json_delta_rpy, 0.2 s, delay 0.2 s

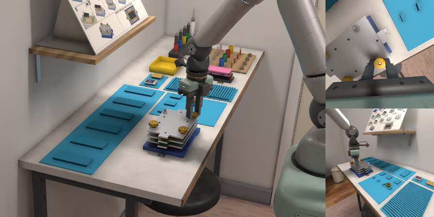R 452 -135 81, 0 0 -100, -47 -88 0, 27. Camera 67 1387 839, 28 -86 -43, -94 -33 5

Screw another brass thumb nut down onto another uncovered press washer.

{"arm": {"position": {"x": 0.0, "y": -0.1, "z": -0.3}, "rotation": {"roll": 0.1, "pitch": 0.1, "yaw": -24.5}, "grip": 0.19}}
